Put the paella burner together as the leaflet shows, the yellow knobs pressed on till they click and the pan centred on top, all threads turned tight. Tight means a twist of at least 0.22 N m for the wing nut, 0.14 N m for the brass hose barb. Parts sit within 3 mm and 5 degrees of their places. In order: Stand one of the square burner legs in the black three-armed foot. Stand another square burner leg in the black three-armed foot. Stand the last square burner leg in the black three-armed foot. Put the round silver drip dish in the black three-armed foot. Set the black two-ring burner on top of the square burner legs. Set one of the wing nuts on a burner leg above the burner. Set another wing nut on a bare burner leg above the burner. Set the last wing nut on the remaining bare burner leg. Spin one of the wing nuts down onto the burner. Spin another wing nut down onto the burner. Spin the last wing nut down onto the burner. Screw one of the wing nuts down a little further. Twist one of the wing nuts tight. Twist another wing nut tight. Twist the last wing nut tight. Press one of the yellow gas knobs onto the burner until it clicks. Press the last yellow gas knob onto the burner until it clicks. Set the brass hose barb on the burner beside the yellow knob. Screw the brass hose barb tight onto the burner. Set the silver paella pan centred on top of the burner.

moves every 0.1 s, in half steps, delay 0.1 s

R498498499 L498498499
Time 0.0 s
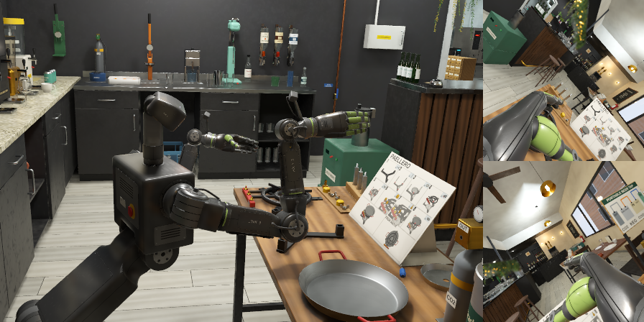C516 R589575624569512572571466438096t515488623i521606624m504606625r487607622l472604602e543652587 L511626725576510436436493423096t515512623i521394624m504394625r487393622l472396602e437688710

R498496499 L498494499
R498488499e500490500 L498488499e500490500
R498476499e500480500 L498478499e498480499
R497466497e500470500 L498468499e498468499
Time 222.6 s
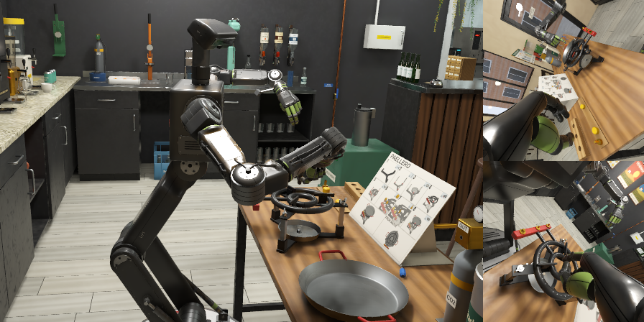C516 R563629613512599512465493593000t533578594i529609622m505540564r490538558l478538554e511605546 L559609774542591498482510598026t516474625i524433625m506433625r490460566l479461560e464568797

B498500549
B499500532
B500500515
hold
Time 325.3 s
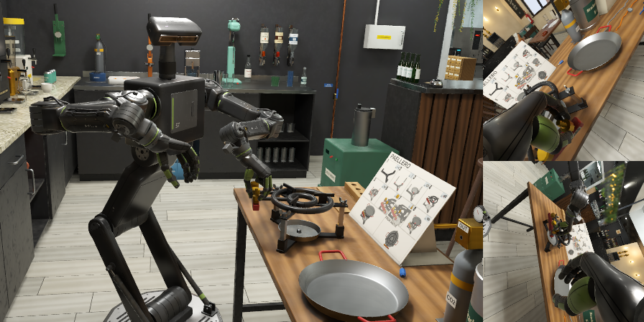C516 R464607555538591481562491578027t515526625i521568626m504568625r487569622l473570609e369573578 L518643624498600499404498527016t515470624i524438625m506439625r490457556l478458551e531598700

L496496505
hold
L499496502
L500498503
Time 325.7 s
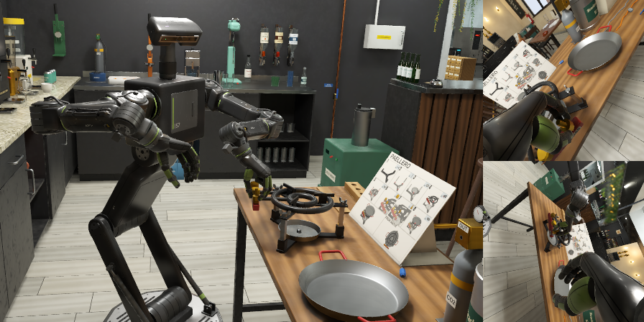C516 R464607555538591481562491578027t515526625i521568626m504568625r487569622l473570609e369573578 L518643624498600499404498527016t515469624i524438625m506438625r490457556l478458551e531598700

L502498504
Lt501488497i499507498m500508497
Lt501486496i499508498
Lt502483495i498509497m500509496
Lt501487496i498506498m500507497
Lt501484496i498507498m499508497
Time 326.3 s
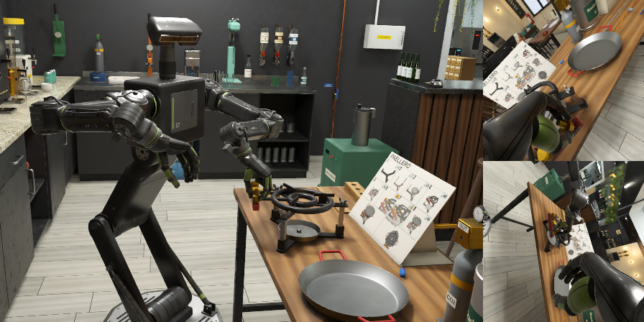C516 R464607555538591481562491578027t515526625i521568626m504568625r487569622l473570609e369573578 L519643624498600499404498527017t515470624i524438625m507439625r490457556l478458551e531598700

L499500504t501482494i499508497m499509496
Lt502480494i499509497m499510496
hold
hold
L500500503500526500500m500509496
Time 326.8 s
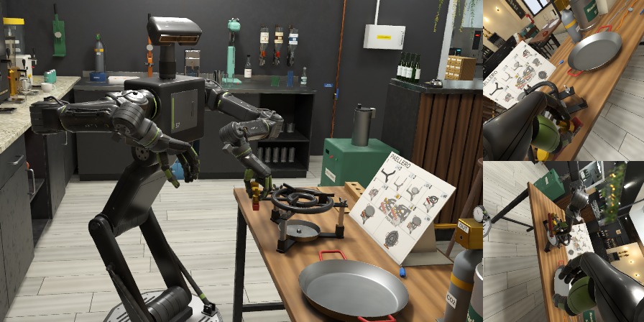C516 R464607555538591481562491578027t515526625i521568626m504568625r487569622l473570609e369573578 L518643624498600499404498527016t515470624i524438625m506439625r490457556l478458551e531598700

L500500503500556500500
L500500503499580502500e536482560
L500500503499596502500
L499500504500606500500
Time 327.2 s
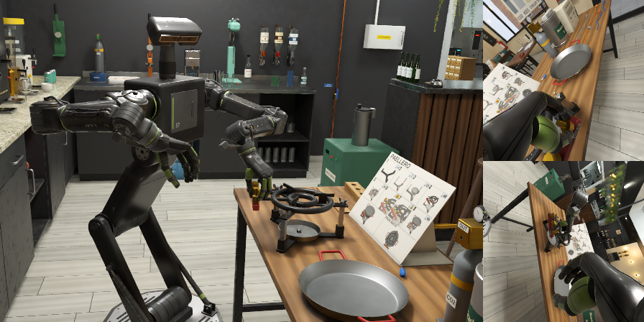C516 R464607555538591481562491578027t515526625i521568626m504568625r487569622l473570609e369573578 L519643624497600501431497572016t516470624i524438625m506440625r490457556l478458551e537595711

L497500503500608500500e524482558
L497500503499598502500e519470540
L499500504497588503500
L499500504499584502500
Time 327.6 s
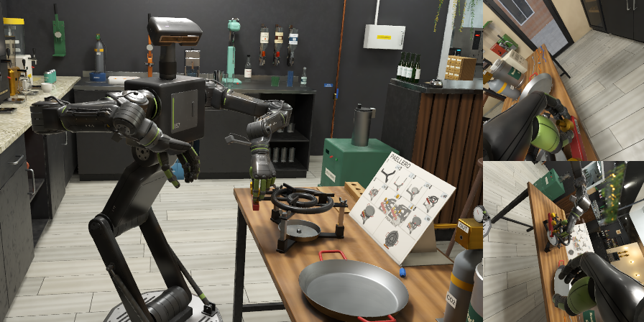C516 R465607555538591481562491578027t515526625i521568626m504568625r487569622l473570609e369573578 L519643624498600503488497599016t516469624i524438625m506439625r490457556l478458551e541591719

L497500503499582502500
L497500503499580502500t499482494i498511497
L499500504499584502500
L499500504499590502500
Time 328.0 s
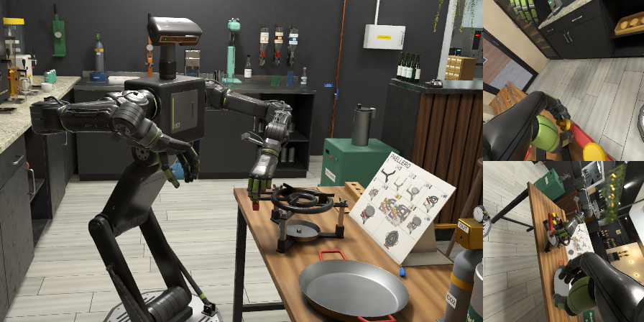C516 R464607555538591481562491578027t515526625i521568626m504568625r487569622l473570609e369573578 L519643624500600503546497589016t515469624i524438625m506439625r490457556l478458551e541591719

L499500504499596502500
L499500504499600502500
L499500504500596500500t501490497i499506498m500506498e453486407
L499500504500584500500t500499500i500501500m500501500
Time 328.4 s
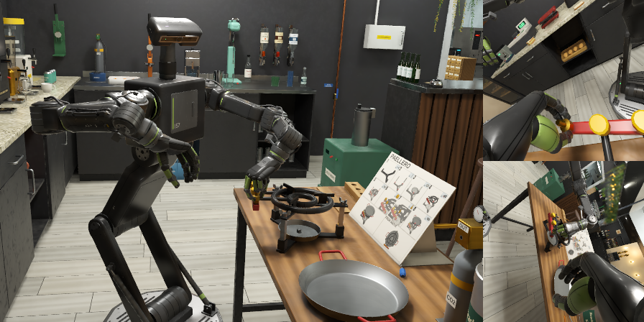C516 R464607555538591481562491578027t515526625i521568626m504568625r487569622l473570609e369573578 L519643624501600502595498530016t514470624i524438625m506439625r490457556l478458551e532593700

L499500504500558500500t500502500i500498500m500498500
L498500506500528500500t500503500i500496500m500496500
Lt500505500i500493500m500492500r500501502l500501501
Lt500505500m500493500r500502504l500501504
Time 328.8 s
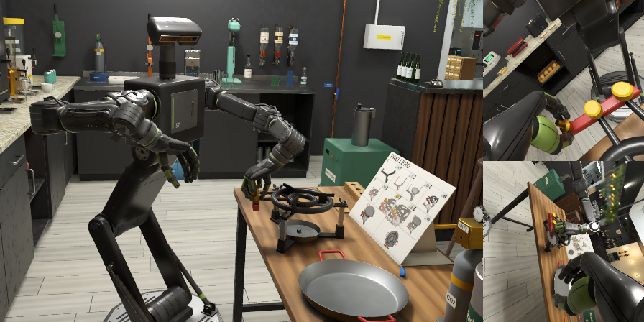C516 R464607555538591481562491578027t515526625i521568626m504568625r487569622l473570609e369573578 L519643624501600502600499504022t515473624i524435625m506436625r490457556l478458551e528592693

Lt500503500r501503505l500501503
Li499499500r500501506l501501505
hold
Lr500500504l500500503
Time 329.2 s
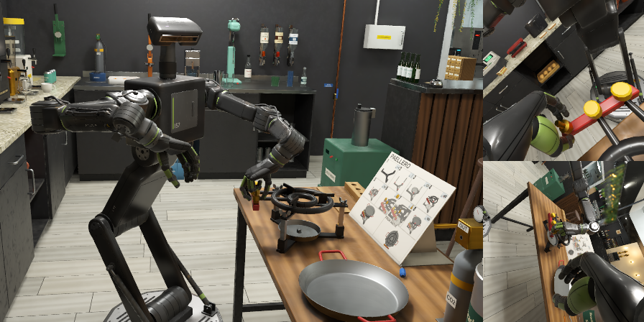C516 R464607555538591481562491578027t515526625i521568626m504568625r487569622l473570609e369573578 L519643624502600502600498504031t514477624i524430625m506430625r490460562l478460556e528592693

L500498503500496500500l500500502
L500498503500476500500r500500502l500501502
L500498503498450499500r500500501l501500501
L500498503498422499500l501500501e544512578
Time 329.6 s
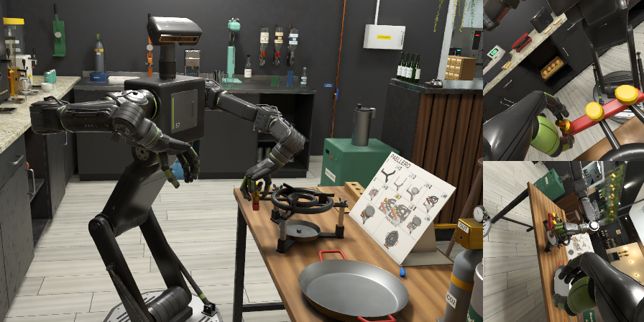C516 R464607555538591481562491578027t515526625i521568626m504568625r487569622l473570609e369573578 L519643624502600503598498522032t514477624i523430625m506430625r490460566l478461559e531593698

L500498503497402500500
L500496503497398500500e540496585
L499496502497404500500
L497496500497410500500
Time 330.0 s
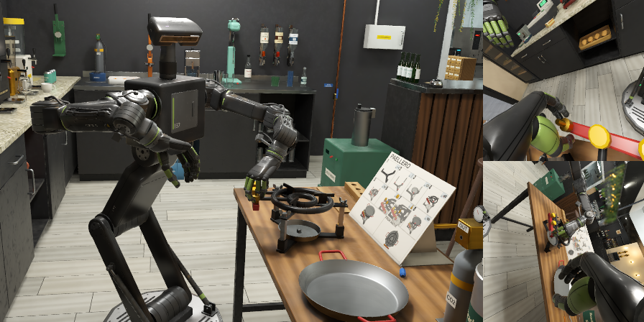C516 R465607555538591481562491578027t515526625i521568626m504568625r487569622l473570609e369573578 L519643624501600502566498575032t514477624i523430625m506430625r490460566l479461559e538594712

L497498500497418500500
L499498502497420500500e507486517
L500498503500420500500
L500498503500420500500
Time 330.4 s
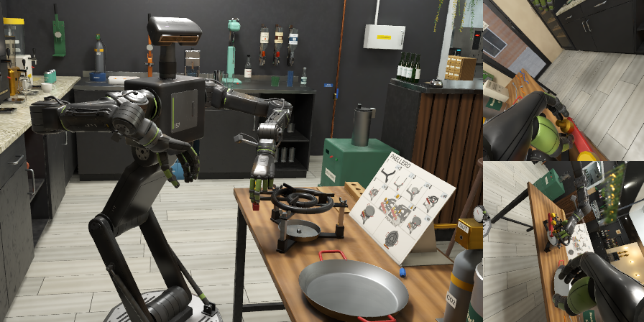C516 R464607555538591481562491578027t515526625i521568626m504568625r487569622l473570609e369573578 L518643624500600501511499599032t514477624i523430625m506430625r490460566l479461559e541590721

L500496503498416499500
L500498503498406499500
L500498500500396500500
L499498502500392500500
